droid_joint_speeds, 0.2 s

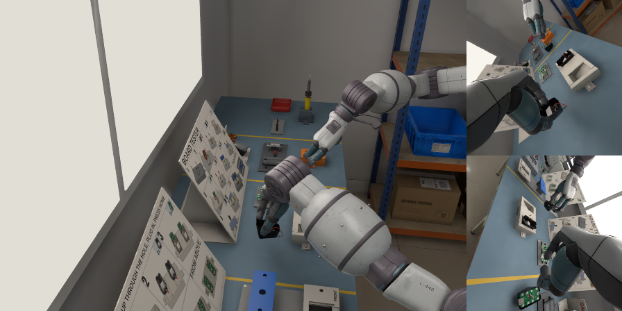R joints 64 59 -48 123 50 -58 -13, 670 -218 913, 37 -21 -90, 50 87 0, 6, tips 24 39 133, 27 78 135, 9 54 93. L joints 69 32 -38 93 70 -74 -56, 790 112 898, 30 1 -95, -7 100 -1, 33, tips 22 -30 153, 30 -83 154, 5 -84 154. Torso joints 462. Base. Camera 709 1095 1660, 15 -86 -49, -99 -17 0

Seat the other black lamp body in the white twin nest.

[0.00, 0.00, 0.00, 0.00, 0.00, 0.00, 0.00, 0.95, 0.000, 0.000, 0.000, 0.000, 0.000, 0.000, 0.000, 0.000, 0.000, 0.00, -0.06, -0.06, 0.12, 0.16, -0.27, 0.27, 0.85, 0.000, 0.000, 0.000, 0.000, 0.000, 0.000, 0.000, 0.000, 0.000, 0.000, 0.000, 0.000, 0.00]
